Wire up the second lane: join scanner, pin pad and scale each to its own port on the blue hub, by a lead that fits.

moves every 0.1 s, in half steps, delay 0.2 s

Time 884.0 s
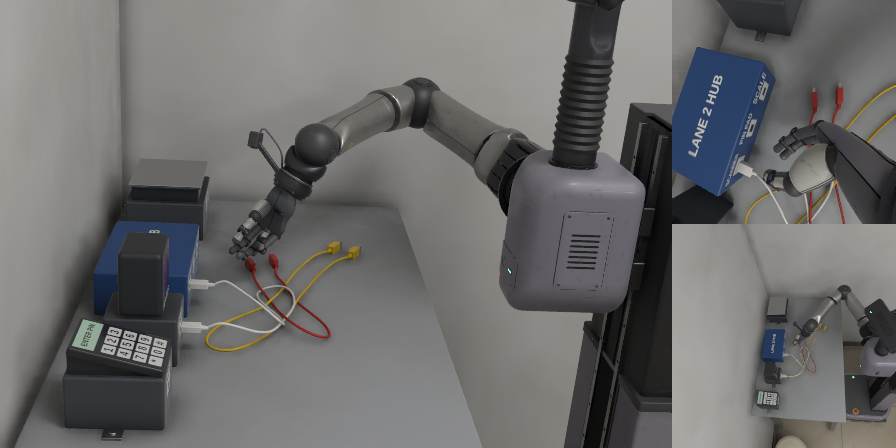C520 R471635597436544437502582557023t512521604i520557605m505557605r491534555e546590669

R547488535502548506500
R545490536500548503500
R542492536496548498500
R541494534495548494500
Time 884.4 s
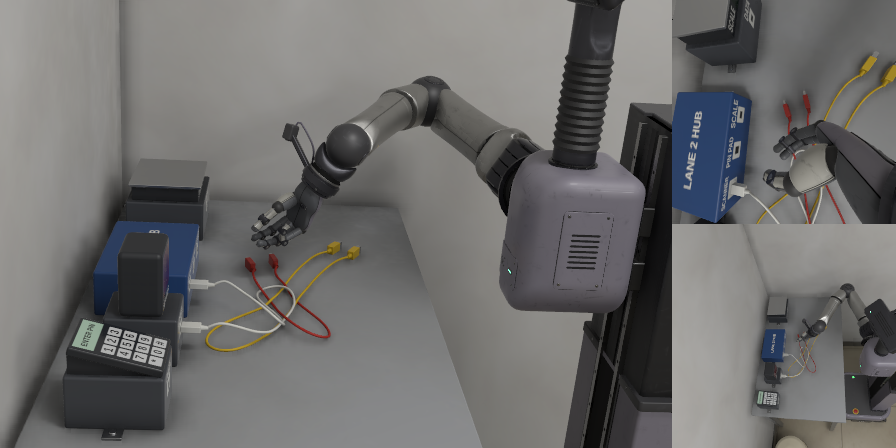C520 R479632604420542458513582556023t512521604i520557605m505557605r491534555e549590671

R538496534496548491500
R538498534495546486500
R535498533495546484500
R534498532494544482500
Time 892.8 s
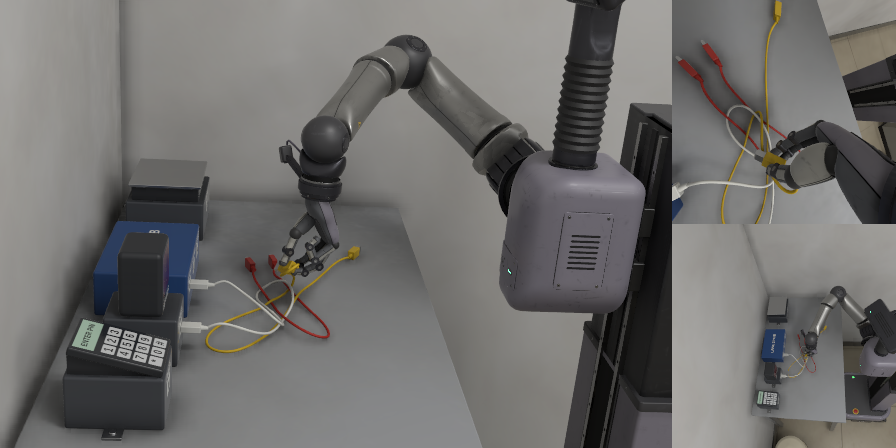C520 R490636576438572470568569526008t513529605i520549606m505550605r492536547e533568644

R475504391476466525500t503519492i497489495m500492496
R474506389475466526500t502522492i497488496m499491496
R472508386475466526500t502522491i498487495m499490495
R472510383474468525500
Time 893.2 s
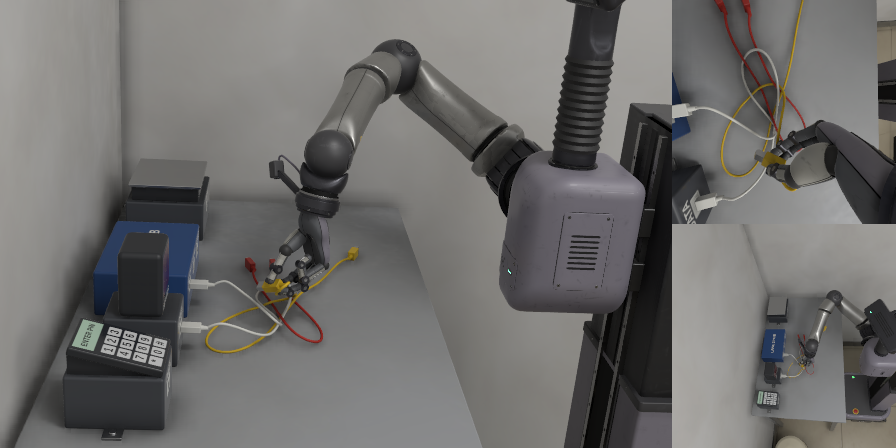C520 R485636558436558449552581528008t513529605i519549606m506550605r492536547e528570637

R471512382474468525500i498487495
R468514378472470526500
R467518380472470526500
R466522378470470527500
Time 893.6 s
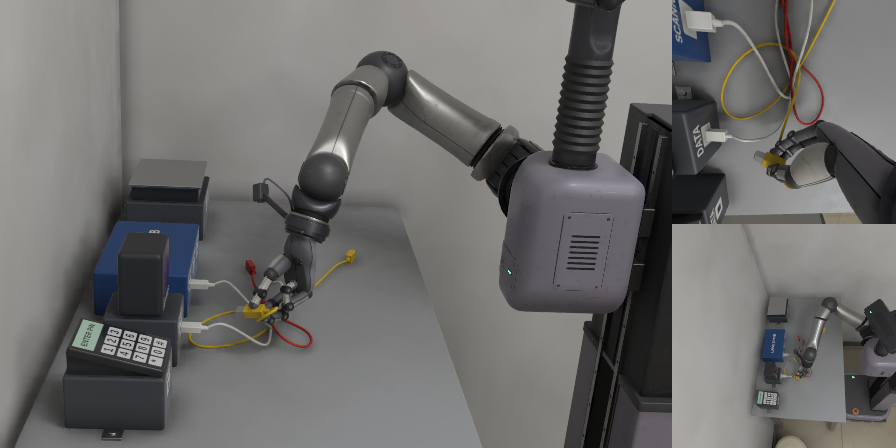C520 R481638540440542432537590524007t512529605i521548606m506550605r492536547e523573630

R464526382470470527500
R464530392474474525500
R464532409477478522500
R467532433484484515500
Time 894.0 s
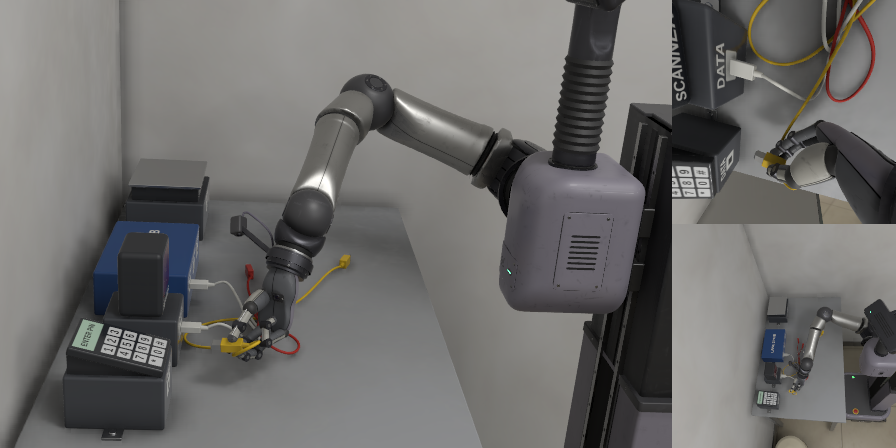C520 R474641518449519416517598512007t512529605i521548606m506550605r492536547e516583616

R472530456490490510500
R482520476t503519493i497489496m499492496
Rt502516494i498491497m499493497
hold
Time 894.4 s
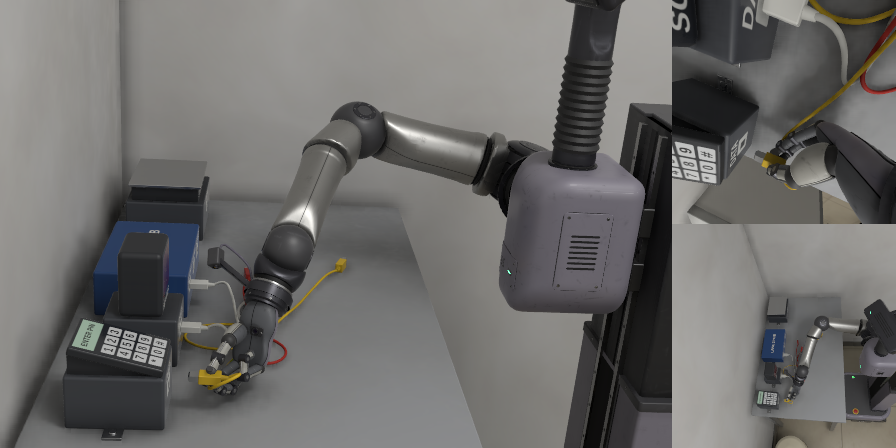C520 R469646508455509411510599506007t512529605i521548606m506550605r492536547e514591609

R500500500
hold
hold
R489502498496506495500
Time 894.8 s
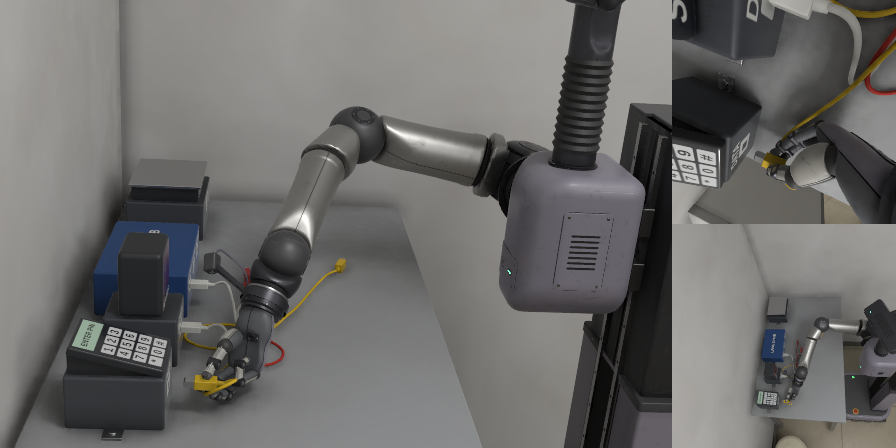C520 R469646508455509411509599505008t511529605i521548606m506551605r492536547e514592608

R480506497493508490500
R480506497493508490500
hold
hold
hold
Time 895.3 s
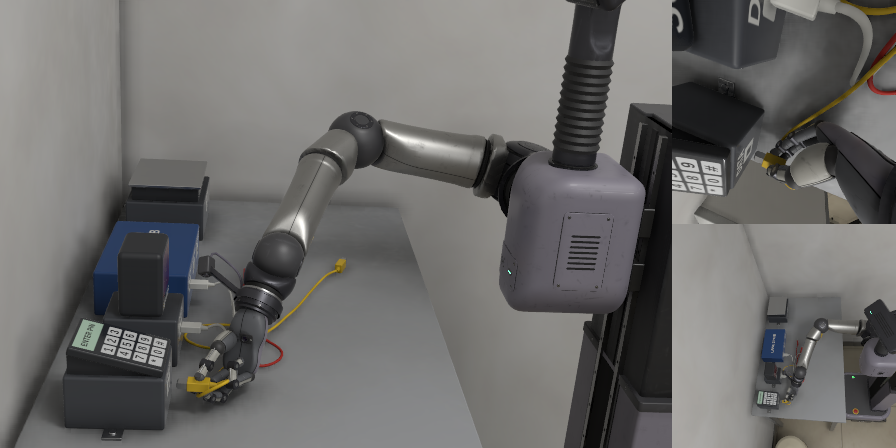C520 R466647508452508413514599502008t511529605i521548606m506551605r492536547e513594608

hold
R497498500503498498500
R493498500506496495500
R490498500
